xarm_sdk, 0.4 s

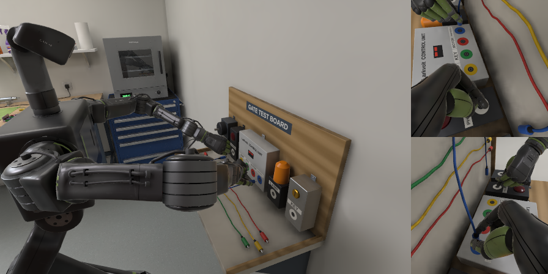R 609 -76 69, 77 -1 -64, 0 100 -1, 1, tips 15 36 124, 16 59 126, 7 45 62, -10 43 56, -22 41 51. L 634 157 66, 77 18 -61, -23 97 0, 0, tips 9 -55 117, 20 -34 116, 6 -46 62, -10 -43 55, -22 -42 51. Base. Camera 250 -684 585, 28 86 -42, 94 -33 -4
right.set_servo_cartesian([609.4, -75.7, 69.3, -179.3, 50.2, -179.5])
right.set_gripper_position(11)
right.move_thumb(15.2, 35.7, 124.4)
right.move_index(16.2, 59.0, 126.1)
right.move_middle(6.5, 45.1, 62.1)
right.move_ring(-10.1, 43.0, 55.9)
right.move_little(-21.8, 41.5, 50.7)
left.set_servo_cartesian([634.1, 156.9, 65.9, -179.8, 52.3, -166.6])
left.set_gripper_position(0)
left.move_thumb(9.0, -55.5, 117.2)
left.move_index(20.1, -33.7, 116.5)
left.move_middle(6.4, -45.8, 62.3)
left.move_ring(-10.0, -43.3, 55.3)
left.move_little(-21.8, -41.7, 50.9)
base.move(0.0, 0.0, 0.0)

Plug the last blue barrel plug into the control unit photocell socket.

right.set_servo_cartesian([609.3, -75.9, 69.2, -179.3, 50.1, -179.5])
right.set_gripper_position(0)
right.move_thumb(17.5, 50.3, 119.4)
right.move_index(18.2, 44.5, 121.0)
right.move_middle(6.5, 45.1, 61.9)
right.move_ring(-10.3, 43.3, 55.8)
right.move_little(-21.4, 41.5, 50.6)
left.set_servo_cartesian([628.3, 181.6, 56.5, -179.7, 51.2, -171.3])
left.move_thumb(14.0, -40.5, 124.1)
left.move_index(18.1, -53.7, 122.5)
left.move_middle(6.4, -44.8, 67.4)
left.move_ring(-9.9, -39.3, 60.5)
left.move_little(-20.8, -40.7, 53.9)
base.move(-0.1, 0.0, 0.0)
